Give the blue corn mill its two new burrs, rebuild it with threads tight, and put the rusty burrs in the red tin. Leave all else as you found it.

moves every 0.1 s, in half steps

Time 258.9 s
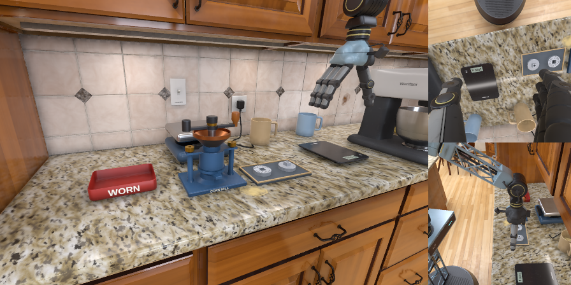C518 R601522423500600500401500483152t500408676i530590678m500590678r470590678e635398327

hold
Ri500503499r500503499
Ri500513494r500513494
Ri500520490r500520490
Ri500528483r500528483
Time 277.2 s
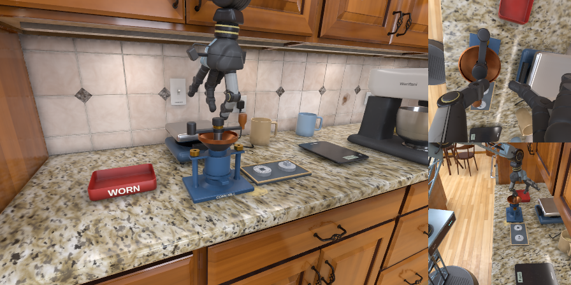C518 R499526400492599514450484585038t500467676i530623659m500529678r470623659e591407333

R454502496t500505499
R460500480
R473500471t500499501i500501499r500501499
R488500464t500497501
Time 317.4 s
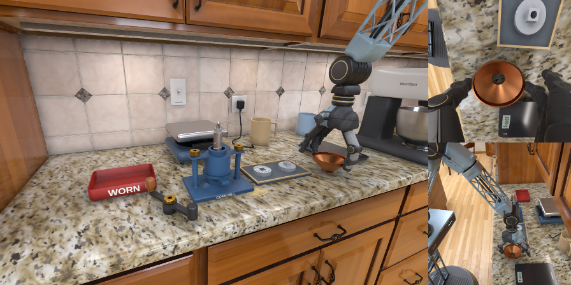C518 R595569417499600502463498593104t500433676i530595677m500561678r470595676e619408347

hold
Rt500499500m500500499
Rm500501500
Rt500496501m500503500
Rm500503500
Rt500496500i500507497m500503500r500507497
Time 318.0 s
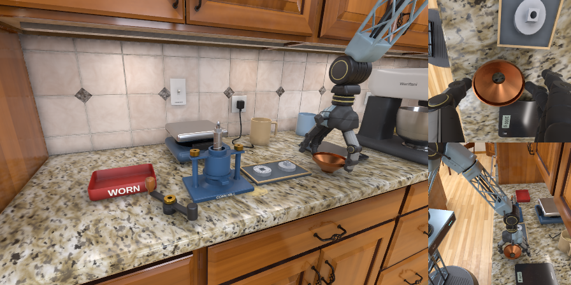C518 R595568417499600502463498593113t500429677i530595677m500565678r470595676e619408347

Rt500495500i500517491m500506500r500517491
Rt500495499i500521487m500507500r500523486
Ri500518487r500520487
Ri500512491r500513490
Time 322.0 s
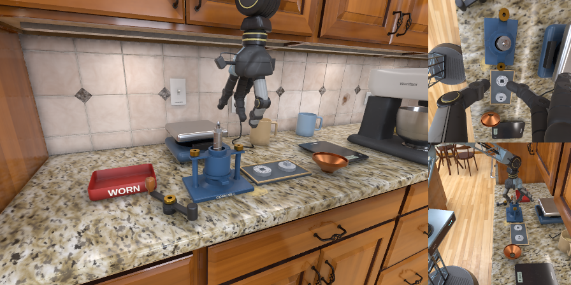C518 R520531394499600504463496593033t500468675i530620661m500524677r470622659e597403327

R429478477i500505496
R434480480
R444484485i500504496
R453486486i500502498
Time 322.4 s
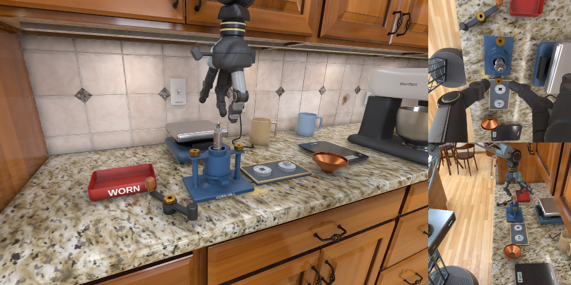C518 R506527390499600505463495593037t500468675i530624658m500529678r470625657e591405327

R465488489i500501499
R472492492
R486496496
hold
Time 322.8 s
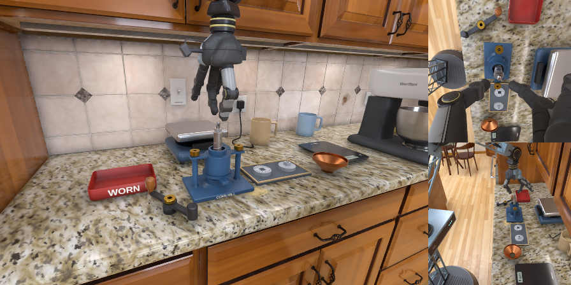C518 R500525388499600505463495593037t500468676i530625657m500529678r470625657e588406327

hold
hold
R500514500
R499530503
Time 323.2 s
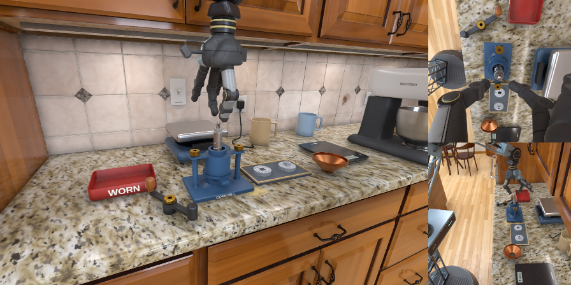C518 R500527388498600505463495593037t500468676i530625657m500529678r470625657e588406327

R499548503
R499556503
R500558500
R502550499
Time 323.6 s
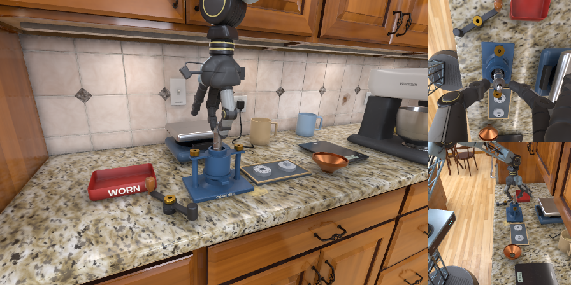C518 R499538388498600504463495593037t500468676i530625657m500529678r470625657e585409331

R502536499
R500522500
R500510500
hold
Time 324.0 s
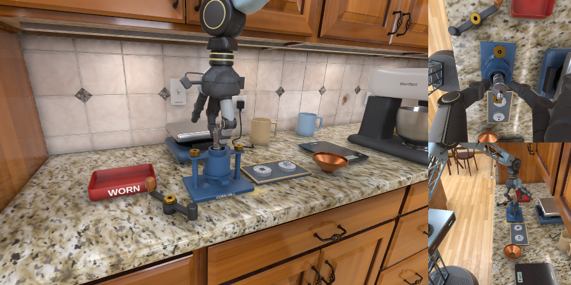C518 R499542388498600504463495593037t500468676i530625657m500529678r470625657e583411333

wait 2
Rt500503500m500497500
Rt500506500m500494500
Rt500509500m500490500
Rm500494500
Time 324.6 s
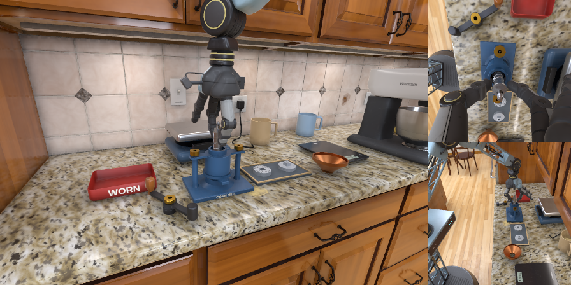C518 R500542388498600505463495593028t500473675i530625657m500524678r470625657e583411332

Rt500507498i500497502m500488496r500497502
Rt500500501i500499500m500499500r500501500
Rt500503499m500496499r500501500
Rt500515495i500497503m500479492r500497503
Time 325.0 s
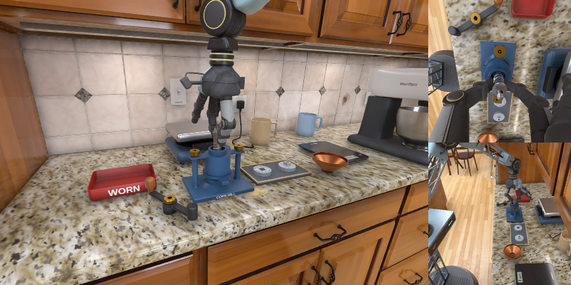C518 R500542388498600505463495593021t500476676i530623658m500520678r470625657e583411332

Rt500527488m500462480r500493506
Rt500531485i500493506m500456474r500490508
R500494500i500492506r500492506
R500486500i500492506r500495504
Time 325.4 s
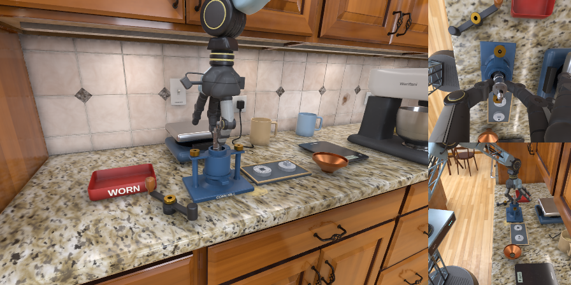C518 R500542388498600505463495593015t500479675i530617663m500517677r470611668e583411332

R500474500t500529486i500492505m500458476r500498501
R500458500t500528487i500492505m500459477
R500438500i500492505r500499500
R500420500t500527487i500492505m500460477r500495503
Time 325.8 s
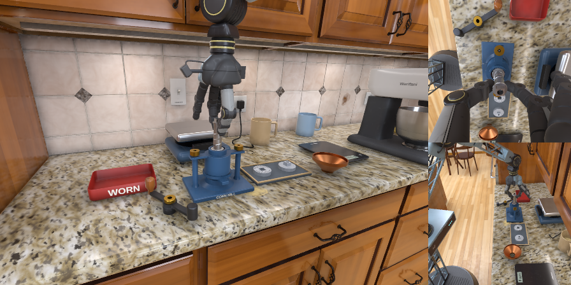C518 R500534388498600505463495593015t500479675i530607669m500518677r470608670e586408330

R500406500i500492505r500493504
R500402500i500491504m500460478r500493504
R497410499i500493504
R495428497i500494503r500496502
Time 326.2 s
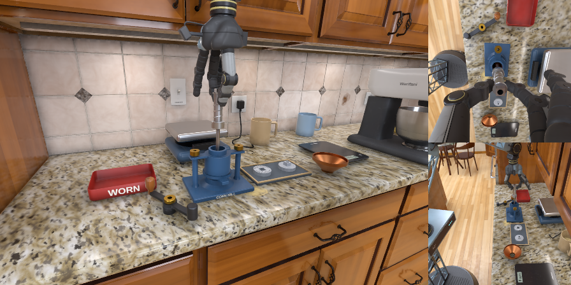C518 R499514388498600505463495593015t500479675i530597675m500518677r470601674e591404325

R485450492
R470468487
R453492478500498500500t500526488m500461478r500498501
R438516472
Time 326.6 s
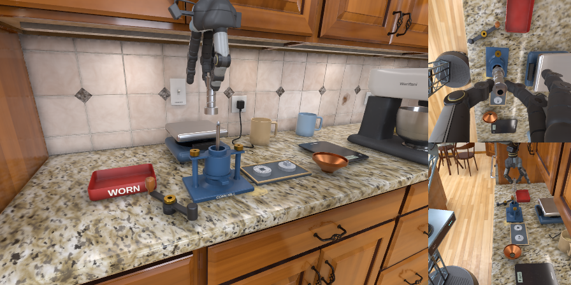C518 R493507385498600505462495593015t500479675i530595677m500518677r470599675e589404324

R429544471
R429568469
R438584472
R450592477
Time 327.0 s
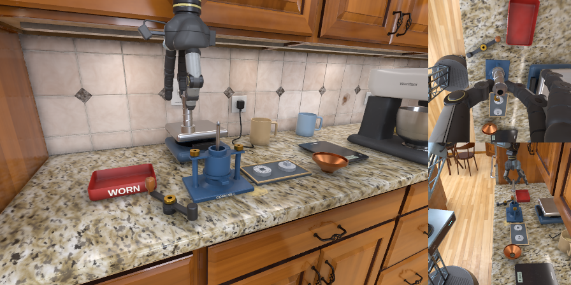C518 R479520379499600505462495592015t500479675i530594677m500518677r470598675e577411327

R462600481
R470604485
R478604490
R485598494
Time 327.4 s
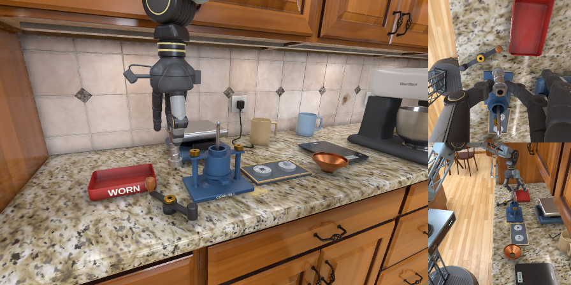C518 R472539376499600505462495592015t500479675i530594677m500518677r470598675e567419331

R493586498
R497570499
R502550499
R502534499
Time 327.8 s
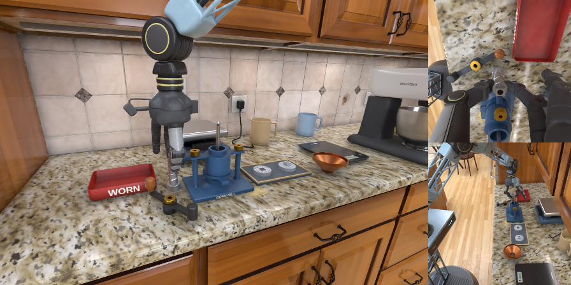C518 R471557376498600505462495592015t500479675i530594677m500518677r470598675e561425334

R502522499
R500516500
R502510499
hold
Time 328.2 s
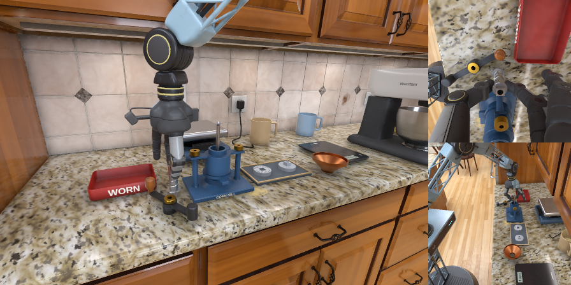C518 R471561375498600505462495592015t500479675i530594677m500518677r470598675e560426335

hold
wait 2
Rt500520491m500469485r500499500
Rt500507497m500489496
Rt500499500m500500501r500501500
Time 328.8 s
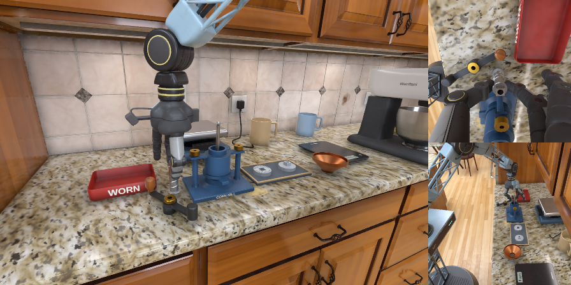C518 R471561375498600505462495592016t500478675i530594677m500518677r470597676e560426335

Rm500501500r500501500
hold
Rt500499500m500500499
Rt500497500m500502499
Rt500492500i500510495m500507500r500509495
Rt500489500i500517491m500510500r500515491
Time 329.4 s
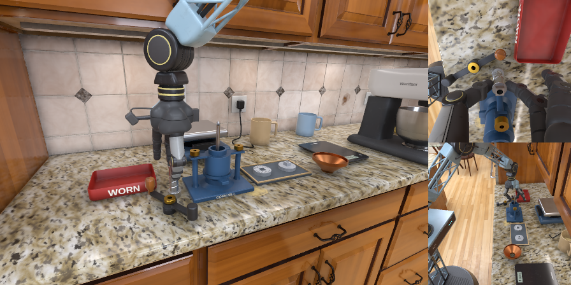C518 R471561375498600505462495592025t500474675i530596676m500522677r470599675e560426335

Rt500492500i500517490r500519487
Rt500497500i500516489r500517488
Ri500514489r500512490
Ri500512491r500508494
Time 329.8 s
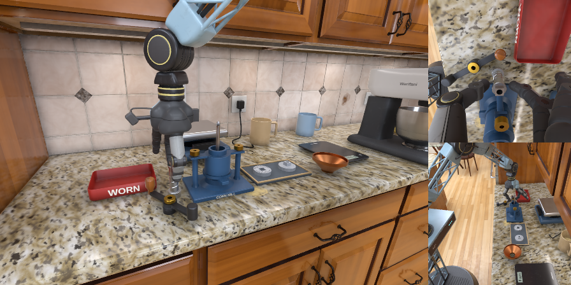C518 R471561375498600505462495592040t500467675i530617663m500530678r470622660e560426335

Rm500500501
Rr500505496
hold
hold
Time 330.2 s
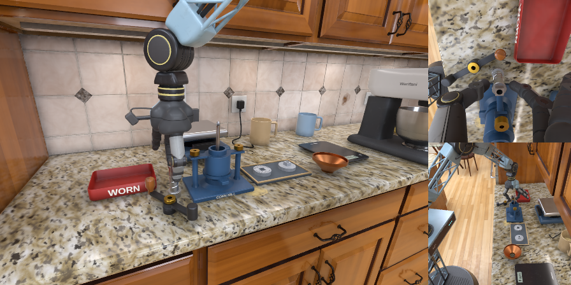C518 R471561375498600505462495592040t500467675i530624657m500531678r470624658e560426335

R500490500r500501499
R500478500i500500499
R500464500
R502456499i500501499
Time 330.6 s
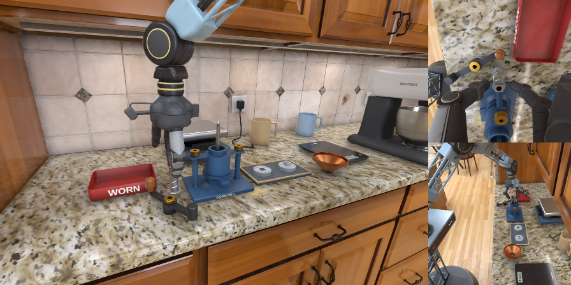C518 R471557375498600505462495592040t500467675i530622660m500530678r470625657e561424334

R500454500i500503497
R500460500i500503497
R500476500i500505496
R500490500i500503497
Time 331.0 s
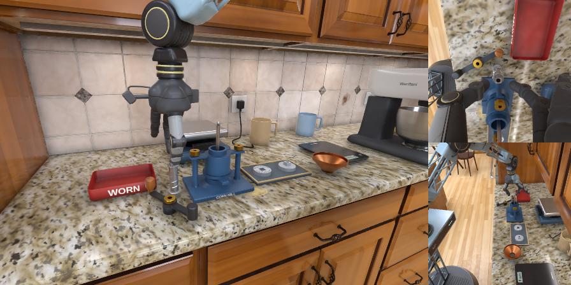C518 R471549375498600505462495592040t500467675i530620661m500530678r470625657e564422332

hold
Ri500504496
R503498501i500504496m500498500
R503482501500504500500t500501500m500496499
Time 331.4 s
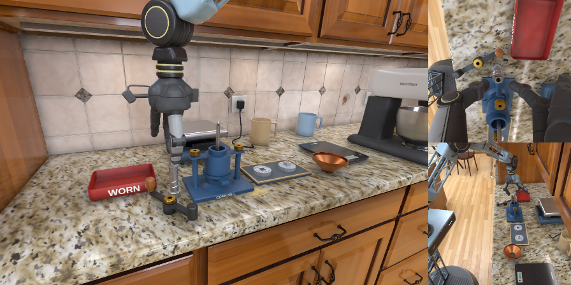C518 R471549375498600505462495592040t500467675i530620661m500530678r470625657e564422332

R505462503500508500500t500508498i500502498m500486496r500497503
R515438506500514500500t500502501i500504496m500499500r500500499
R529422511497520499500t500504499i500504497m500493498r500499501
R549416522497526499500t500499501i500505496m500506502r500501499
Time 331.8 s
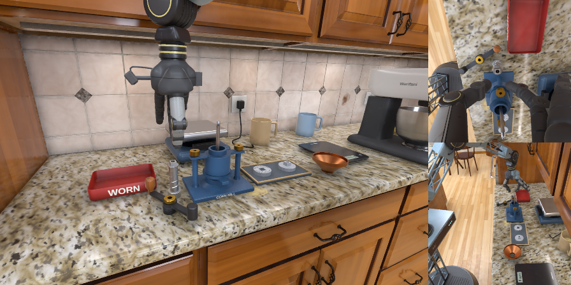C518 R474538377498600505471495596029t500471675i530620661m500523677r470622659e569417329

R569422530497530499500i500505496r500504496
R586438537497534499500r500503497
R596454542496538499500
R603480544496538499500r500503497
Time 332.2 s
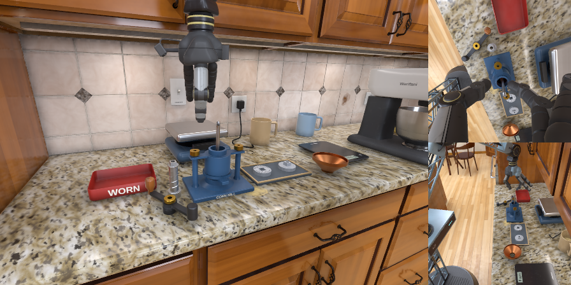C518 R490524384499600503496497600034t500470676i530624657m500527678r470622659e581408325

R601500543497534499500
R588524538497530499500
R574542532497528499500
R554560524497524499500
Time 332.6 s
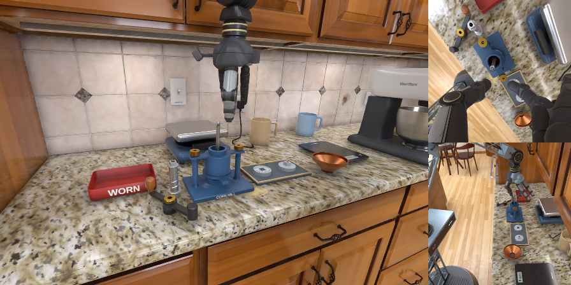C518 R509528392500600501519499598034t500470676i530625657m500527678r470622659e588405325

R539568516497520499500
R522564510499514498500e492512526
R510550505500510500500e492512520
R504526501e495506510
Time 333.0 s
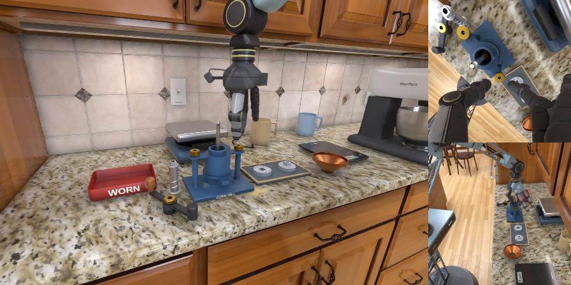C518 R515541395500600500530500595034t500470676i530625657m500528678r470622659e586408330

R502508499
hold
hold
R500512500
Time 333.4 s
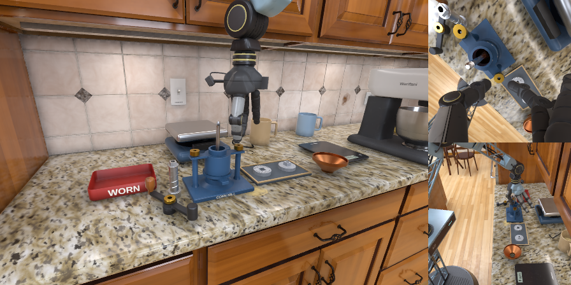C518 R515542395500600500531500595034t500470676i530625657m500528678r470622659e586408330

R501522497
R502532499500502500500
R500534500
R500528500
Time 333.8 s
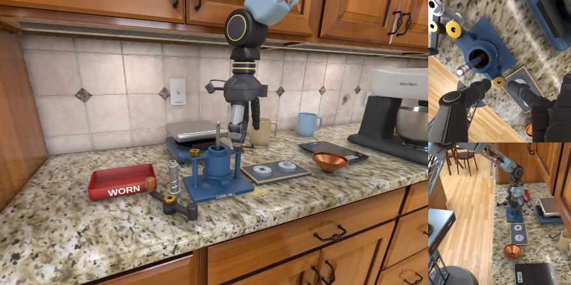C518 R515548394500600500532500595034t500470676i530625657m500528678r470622659e584410332

R500518500
R502508499
hold
hold
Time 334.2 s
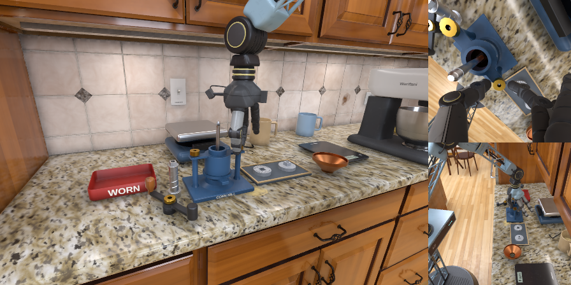C518 R515551394500600500532500595034t500470676i530625657m500528678r470622659e583411333

hold
Rt500503500m500496500r500503498
Rt500504500m500495500
Rt500504500m500495500
Rt500504500m500495500
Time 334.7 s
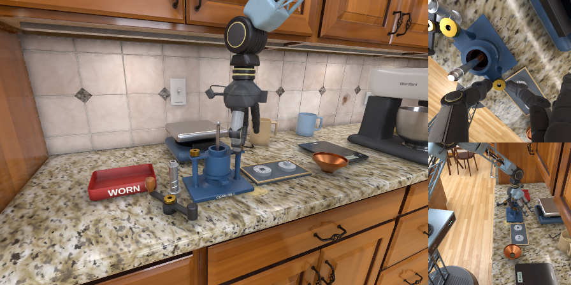C518 R515551394500600500532500595025t500474676i530625657m500522678r470624657e583410333

Rt500504500m500495500
Rt500501500m500498499
Rt500511496i500497502m500482492r500497503
Rt500523490i500494505m500465482r500493506
Rt500529486i500493506m500457475r500493506
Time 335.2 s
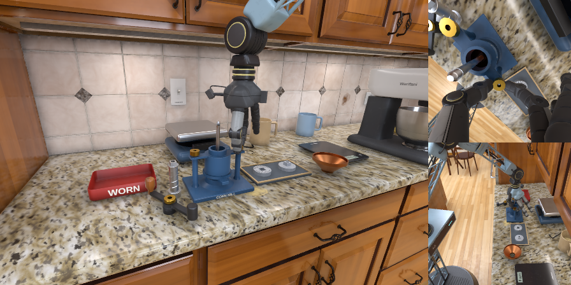C518 R515551394500600500532500595020t500476675i530621660m500519677r470620661e583411333

R500498500t500530486i500492506m500457475r500492506
R500498500500482500500t500530486i500492506m500456475r500492506
R500498500500452500500i500492506r500492506
R500498500500430500500i500492505m500456474r500492505
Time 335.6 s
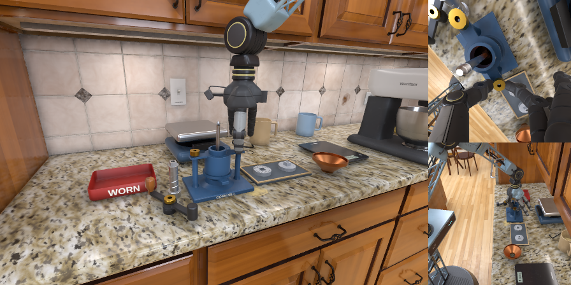C518 R515551394500600500510500600019t500477675i530612667m500519677r470611667e584411334

R500498500500422500500i500492505r500492505
R500498500500422500500i500492505m500456475r500492505
R500498500500422500500i500492505r500492505
R500498500500422500500i500492504r500492504
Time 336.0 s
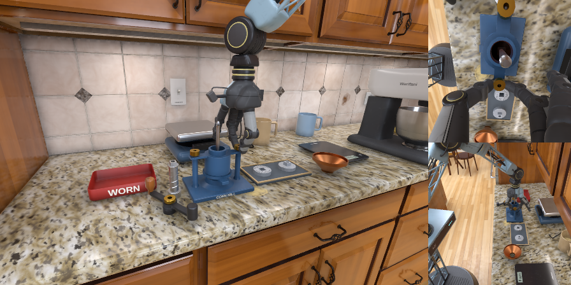C518 R515551395500600501454499589019t500477675i530602673m500519677r470602673e588411338

R502498499500422500500
R502498499500440500500
R502498499500470500500i500497501m500457475r500497501
hold
